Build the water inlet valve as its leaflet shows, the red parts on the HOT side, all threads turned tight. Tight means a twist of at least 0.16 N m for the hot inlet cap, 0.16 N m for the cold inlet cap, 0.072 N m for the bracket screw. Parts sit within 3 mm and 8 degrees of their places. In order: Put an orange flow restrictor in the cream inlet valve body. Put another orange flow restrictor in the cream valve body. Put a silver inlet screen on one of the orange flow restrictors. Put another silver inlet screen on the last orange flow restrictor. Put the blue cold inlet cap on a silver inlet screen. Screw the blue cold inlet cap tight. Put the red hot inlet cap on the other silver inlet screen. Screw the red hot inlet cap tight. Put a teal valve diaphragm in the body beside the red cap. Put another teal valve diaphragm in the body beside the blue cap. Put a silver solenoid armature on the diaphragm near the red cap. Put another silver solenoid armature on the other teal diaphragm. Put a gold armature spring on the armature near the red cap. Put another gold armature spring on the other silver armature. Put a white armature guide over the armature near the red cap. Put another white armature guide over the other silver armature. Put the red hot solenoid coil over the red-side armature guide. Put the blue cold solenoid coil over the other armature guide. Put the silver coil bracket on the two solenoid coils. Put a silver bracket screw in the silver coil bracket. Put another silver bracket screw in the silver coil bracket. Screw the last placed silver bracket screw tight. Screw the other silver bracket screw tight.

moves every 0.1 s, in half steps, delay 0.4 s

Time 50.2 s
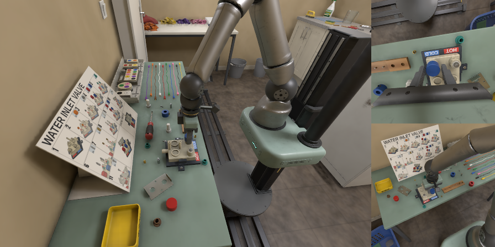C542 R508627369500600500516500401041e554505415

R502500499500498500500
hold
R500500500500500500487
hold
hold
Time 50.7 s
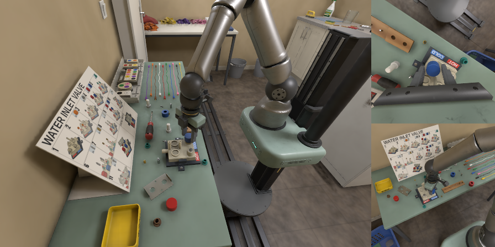C542 R508627369500600500568500427041e550510424

hold
R500502500500508500493
R500502500500546500500
R500502500500588500504
R500502500500606500500
R500502500500608500500
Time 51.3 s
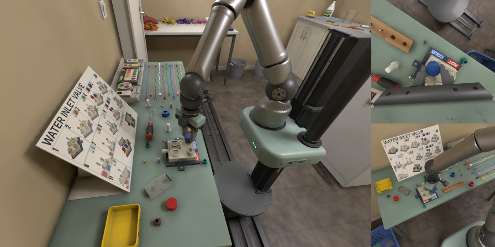C542 R508627369500600500569500427033e550510424

R500502500500608500500
R500502500500608500500
R500502500500608500500
R500502500500608500500
R500502500500610500500
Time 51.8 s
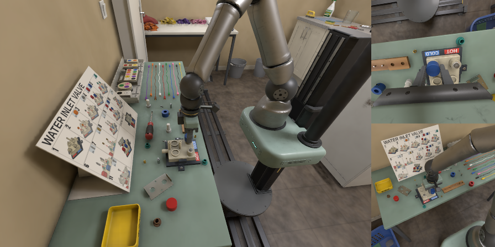C542 R508627369500600500499500400033e554506416

R500502500500608500500
R500502500500608500500
R500502500500608500500
R500502500500610500500
R500502500500610500500
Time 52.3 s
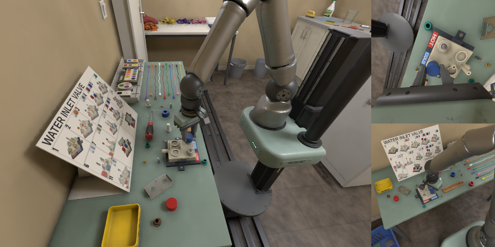C542 R508627369500600500413500450033e558503407

R500502500500608500500
R500502500500608500500
R500502500500608500500
R500502500500608500500
R500502500500608500500
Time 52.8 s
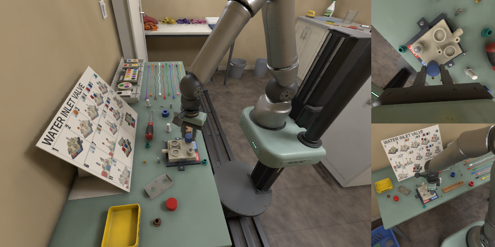C542 R508627369500600500413500550033e561501400

R500502500500608500500
R500502500500608500500
R500502500500608500500
R500502500500608500500
R500502500500608500500
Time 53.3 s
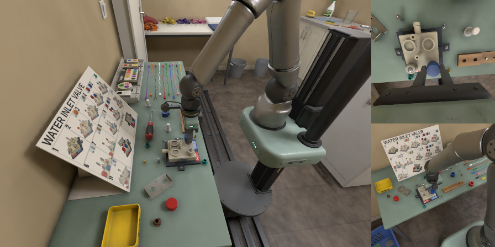C542 R508627369500600500499500600033e563501394

R500502500500608500500
R500502500500610500500
R500502500500608500500
R500502500500608500500
R500502500500608500500
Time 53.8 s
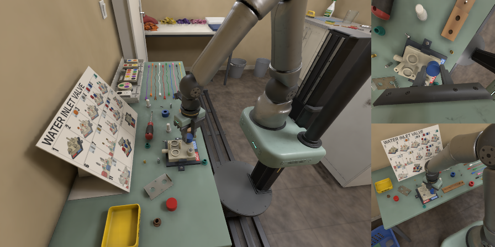C542 R508627369500600500586500552033e565501388

R500502500500608500500
R500502500500608500500e505502483
R500502500500602500500
R500502500500562500500
R500502500500520500500
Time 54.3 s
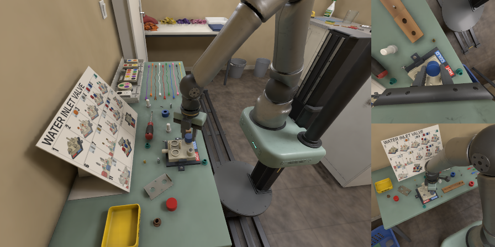C542 R508627369500600500588500452033e567501383

hold
hold
R500502500500500500510
R500502500500500500508
hold
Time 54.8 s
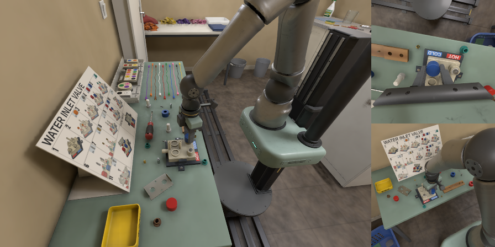C542 R508627369500600500537500407033e568502379

hold
R500500500500474500500
R500498500500430500500
R500498500500402500500
R500500500500392500500
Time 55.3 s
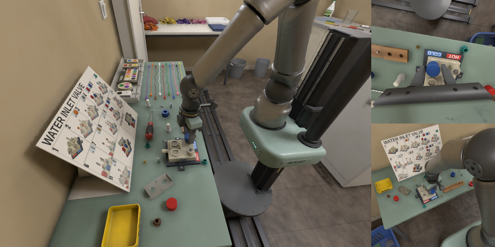C542 R508627369500600500536500407041e568502379

R499500498500392500500
R500500500500392500500
R500500500500390500500
R500500500500392500500
R500500500500392500500
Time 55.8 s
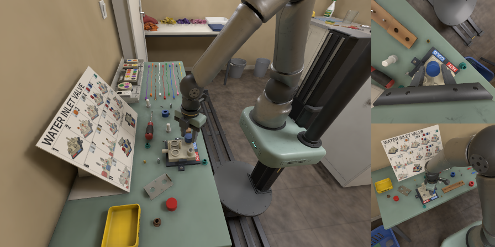C542 R508627369500600500586500449041e567501383

R500500500500392500500
R500500500500392500500
R500500500500392500500
R500500500500392500500
R500500500500392500500
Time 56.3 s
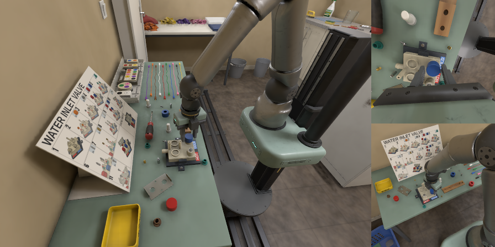C542 R508627369500600500592500539041e565501388

R500500500500392500500
R500500500502392499500
R500500500502392499500
R500500500500392500500
R500500500500392500500
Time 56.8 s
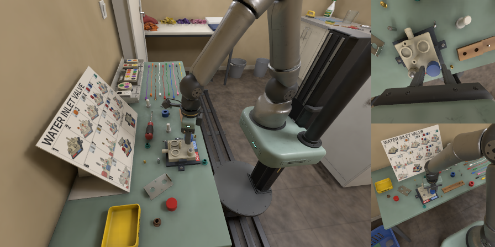C542 R508627369500600500503500600041e563501394

R500500500500392500500
R500500500500390500500e488506530
R500500500500392500500
R498502501500392500500
R500500500500392500500
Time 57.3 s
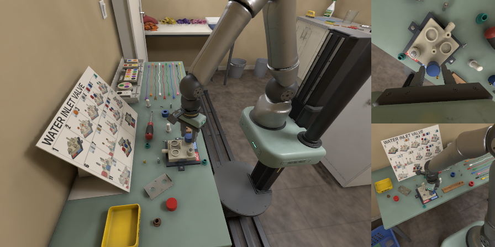C542 R508627369500600500415500553041e561501399

R500500500500392500500
R500500500500392500500
R500500500499392498500
R500500500500392500500
R500502500500392500500
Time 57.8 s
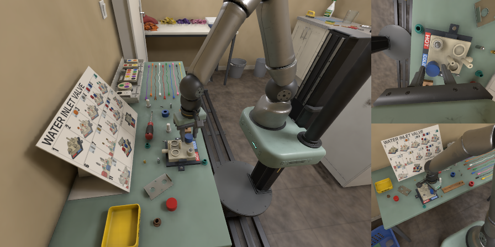C542 R508627369500600500412500453041e558503407

R502500499500392500500
R500500500500392500500
R500500500500392500500
R500500500500418500500e475526546
R500500500500462500500
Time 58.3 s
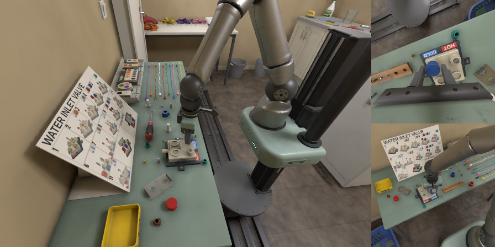C542 R508627369500600500496500400041e554506416

hold
hold
hold
hold
R500500500500500500487
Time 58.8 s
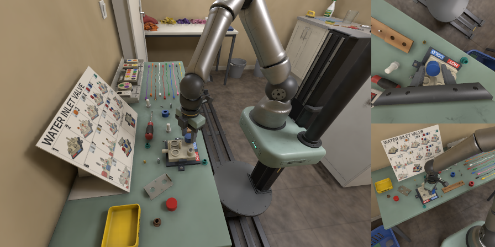C542 R508627369500600500568500427041e549511426

hold
hold
hold
R500500500500508500500
R500502500500546500493
R500502500500586500504
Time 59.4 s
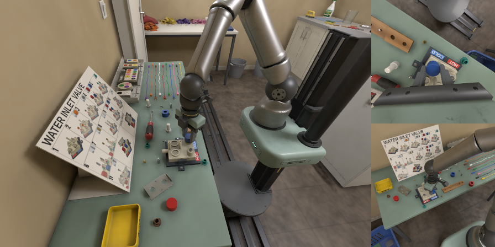C542 R508627369500600500568500427033e548511426

R500502500500604500500
R500502500500608500500
R500502500500610500500
R500502500500608500500
R502502499500608500500
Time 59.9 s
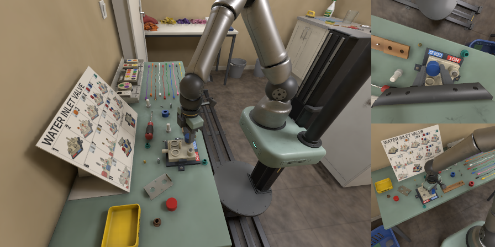C542 R508627369500600500540500408033e550509422

R502502499500608500500
R502502499500608500500
R502502499500608500500
R502502499500608500500
R499502498500610500500
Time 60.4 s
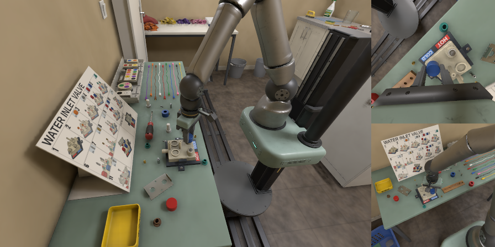C542 R508627369500600500450500414033e555504411

R499502498500608500500
R499502498500608500500
R499502498500608500500
R499502498500608500500
R499502498500608500500
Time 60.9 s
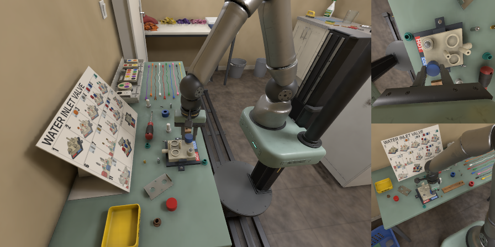C542 R508627369500600500401500511033e559502403

R499502498500608500500
R499502498500610500500
R499502498500608500500
R499502498500608500500
R499502498500608500500
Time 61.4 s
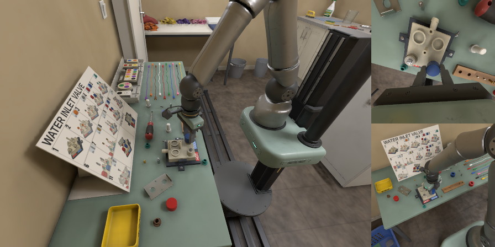C542 R508627369500600500458500591033e561501396

R499502498500608500500
R500502500500608500500
R500502500500608500500
R500502500500608500500
R500502500500608500500
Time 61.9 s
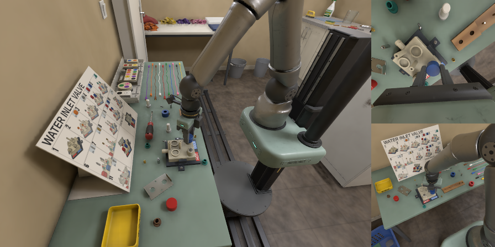C542 R508628369500600500558500582033e564501391

R500502500500608500500
R500502500500608500500e506502485
R500502500500608500500
R500500500500610500500
R500502500500604500500
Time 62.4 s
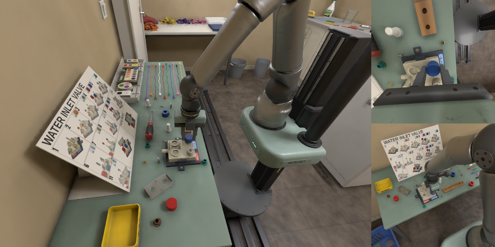C542 R508628369500600500600500492033e566501385

R501500502502564499500
R500500500500522500500
R500500500500504500500
hold
R500500500500502500510
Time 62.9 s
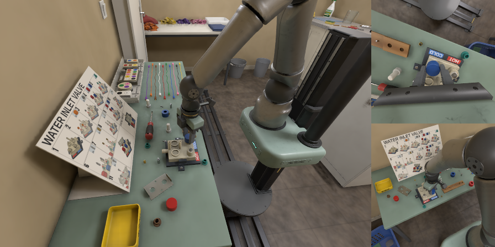C542 R508628369500600500554500416034e568502380

R500500500500502500508
hold
hold
hold
hold
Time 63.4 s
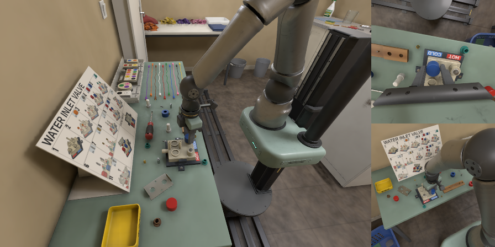C542 R508628369500600500537500407043e568502379

R500484500500500500509
R499466496500494500500
R493462469500468500500
R486468442500440500500
R485482427500422500500
R485494425500412500500
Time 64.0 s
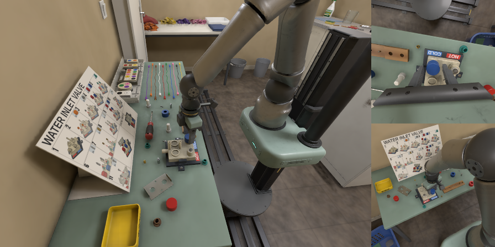C542 R508625369500600500537500407050e569501379

R483500429500408500500
R486500432500408500500
R485500435500408500500
R485500435499408498500
R485502437499408498500
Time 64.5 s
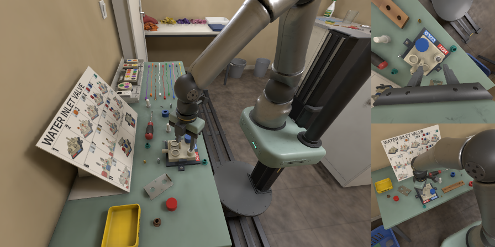C542 R504620352500600500586500450050e569502378

R486502439500408500500
R487504436498408501500
R487506436498408501500
R485512435500408500500
R485516435500410500500
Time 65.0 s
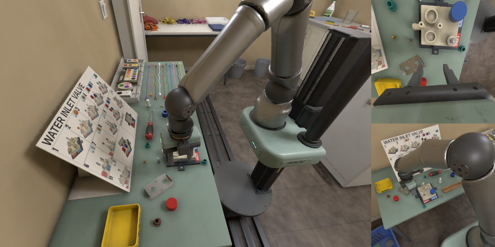C542 R500620334501600500593499536050e562507374

R488522440500420500500
R488528448500430500500
R490536459500442500500
R493538472499456498500
R499532486497470500500
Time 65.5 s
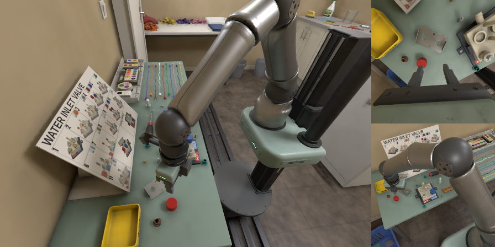C542 R496623316500600500533500594050e552514368

R501524494498484501500
R500512500
R500504500500498500500
hold
R500500500
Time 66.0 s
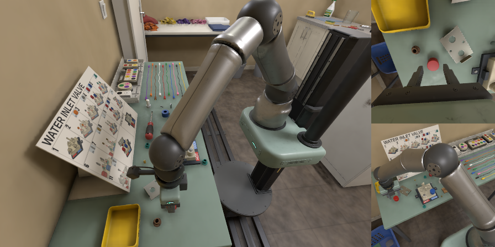C542 R494632308501600500490500599050e544522364

R500502500
R500512500
R500524500
R500526500
R500520500
R500510500
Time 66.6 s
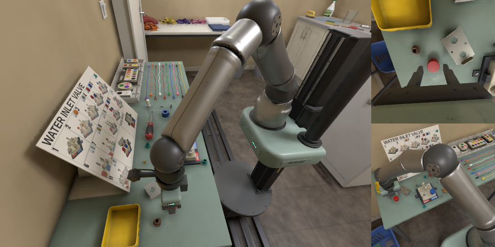C542 R494633308500600500488500599050e544523364

hold
hold
R502500499500500500479
hold
R500500500
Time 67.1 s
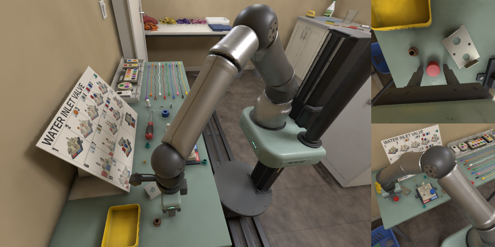C542 R494638308500600500488500599050e542526362

R500500500500500500493
hold
R500500500
R500500500500500500504
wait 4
R500488503500488500500
R501474504500474500500
R503462513500452500500
R508456522500432500500
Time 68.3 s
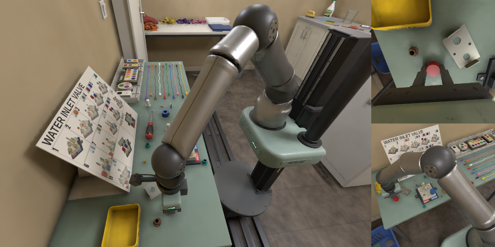C542 R494638307500600500488500599033e542526362

R510458531500420500500
R512466537500414500500
R513474541502412499500
R513478541502412499500
R513484538500412500500
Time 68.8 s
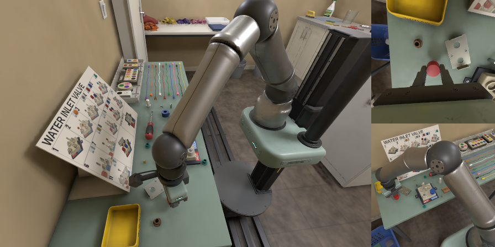C542 R495631310500600500454500589033e543521368

R513488541500412500500
R513490541500412500500
R513490541500412500500
R514492540500412500500
R514494540502414499500
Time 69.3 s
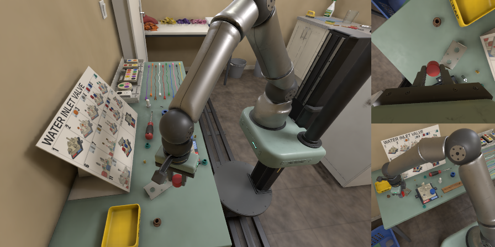C542 R499623321500600500403500525033e544515381

R514494543502412499500e498494551
R512494544500412500500
R514498546499412498500
R517498546500414500500
R515498547500418500500
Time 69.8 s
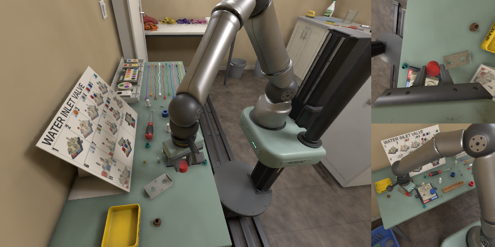C542 R503621332500600500417500444033e545511394

R515498547500424500500
R515500544502432499500
R514502540502444499500
R509514526499464498500
R503522513499484498500
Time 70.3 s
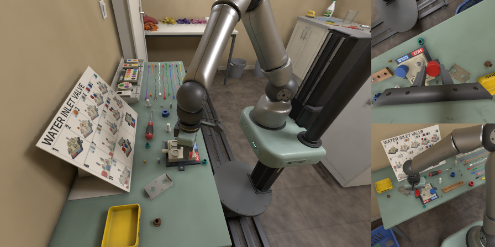C542 R506620344499600500478500403033e546510408

R501520504500494500500
R500514500
hold
R500502500
hold
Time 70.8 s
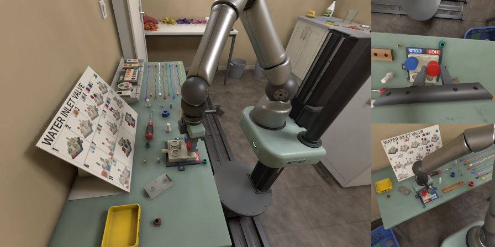C542 R510623354500600500528500404033e547510417

hold
R500502500
R500504500
hold
R500504500
R500506500
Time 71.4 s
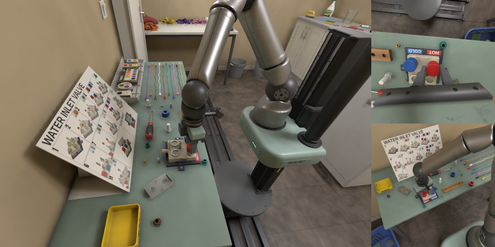C542 R510624354500600500529500404033e546511417

R500508500
R500506500
hold
hold
R500502500500546500500
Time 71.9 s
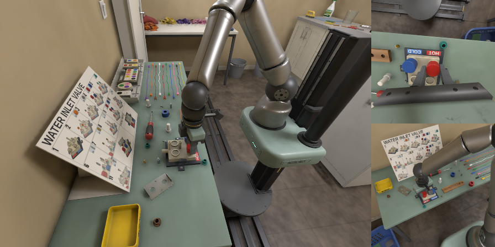C542 R510626354500600500529500404033e545511416

R500502500500594500500
R500502500500610500500
R500502500500612500500
R500502500500612500500
R500502500500612500500
R500502500502612499500
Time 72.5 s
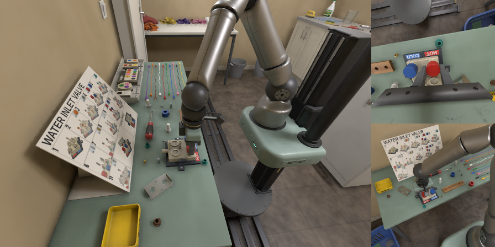C542 R510626354500600500505500400033e547509413

R500502500502610499500
R500502500500610500500
R500502500500612500500
R500502500500612500500
R500502500500612500500e512496480
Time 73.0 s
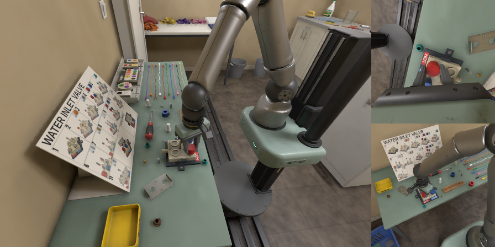C542 R510626354500600500409500457033e553505403

R500502500500610500500
R500502500500610500500
R500502500500612500500
R500502500500612500500
R500502500502612499500
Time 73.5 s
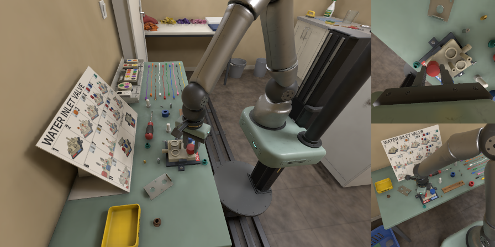C542 R510626354500600500419500559033e558503395

R500502500500612500500
R500502500500610500500
R500502500500610500500
R500502500500612500500
R500502500500612500500
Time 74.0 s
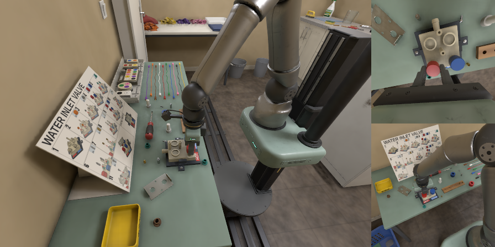C542 R510626354500600500513500599033e562502389

R500502500500612500500
R500502500500612500500
R500502500500610500500
R500502500500610500500e507502484
R500502500500612500500
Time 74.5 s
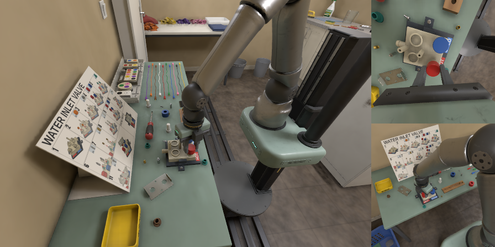C542 R510627354500600500593500537033e565502383

R500502500500604500500
R500500500500564500500
R500500500500522500500
hold
hold
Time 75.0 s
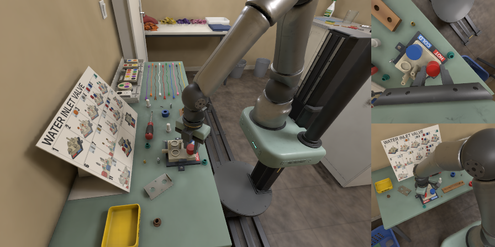C542 R510627354500600500577500436033e568502378

R500500500500500500510
R500500500500500500508
hold
hold
R500500500500492500500
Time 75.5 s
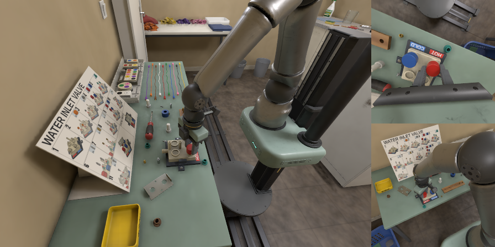C542 R510627354500600500555500417033e569503376

R500500500500454500500
R500500500500412500500
R500500500500394500500
R500500500500392500500
R500500500500392500500
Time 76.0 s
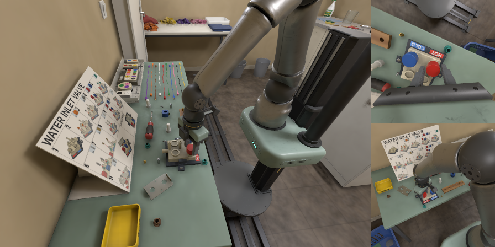C542 R510627354500600500562500421041e569503376

R500500500500392500500
R500500500500390500500
R500500500500390500500
R500500500502392499500
R500500500502392499500
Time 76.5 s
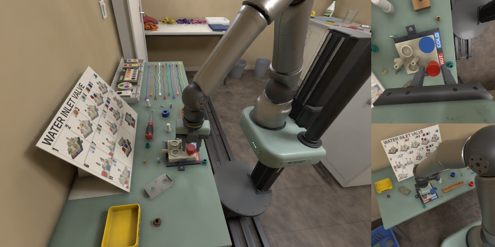C542 R510627354500600500600500510041e566502381

R500500500500392500500
R500500500499392498500
R500500500500392500500
R500502500500392500500e483504527
R501500502500392500500
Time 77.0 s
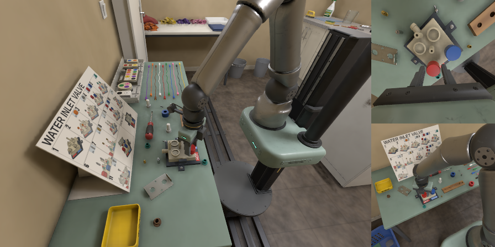C542 R510627354500600500551500586041e563502386

R498500501500392500500
R502500499500392500500
R500500500500392500500
R500500500500392500500
R500500500500392500500
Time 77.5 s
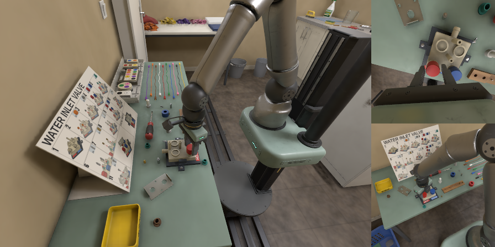C542 R510627354500600500442500582041e559503393

R500500500500392500500
R500500500500392500500
R500502500500390500500
R498500501500392500500
R500500500500392500500e476516537
